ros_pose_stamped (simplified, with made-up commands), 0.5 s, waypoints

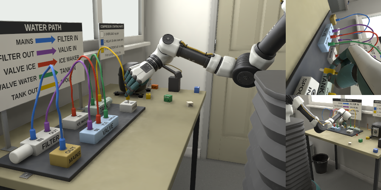R 565 -301 98, 62 4 -78, 10 99 13, 3, tips 15 34 124, 16 58 125, 7 45 63, -10 43 56, -22 41 51. Base. Camera 250 613 353, 26 -93 -26, -96 -27 0
pose: {position: {x: 0.5647, y: -0.3008, z: 0.0982}, orientation: {x: 0.067, y: 0.942, z: 0.045, w: 0.327}}
gripper: {position: 0.0027}
thumb: {thumb_x: 0.0154, thumb_y: 0.0338, thumb_z: 0.1238}
index: {index_x: 0.0164, index_y: 0.0585, index_z: 0.1250}
middle: {middle_x: 0.0069, middle_y: 0.0446, middle_z: 0.0630}
ring: {ring_x: -0.0100, ring_y: 0.0429, ring_z: 0.0560}
little: {little_x: -0.0217, little_y: 0.0414, little_z: 0.0512}
base: {forward: 0.0000, left: 0.0000, turn_left: 0.000}

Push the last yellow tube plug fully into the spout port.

pose: {position: {x: 0.5854, y: -0.3526, z: 0.0911}, orientation: {x: 0.022, y: 0.901, z: -0.009, w: 0.434}}
gripper: {position: 0.0000}
thumb: {thumb_x: 0.0166, thumb_y: 0.0431, thumb_z: 0.1215}
index: {index_x: 0.0178, index_y: 0.0481, index_z: 0.1213}
middle: {middle_x: 0.0068, middle_y: 0.0446, middle_z: 0.0628}
ring: {ring_x: -0.0101, ring_y: 0.0432, ring_z: 0.0557}
little: {little_x: -0.0210, little_y: 0.0405, little_z: 0.0520}
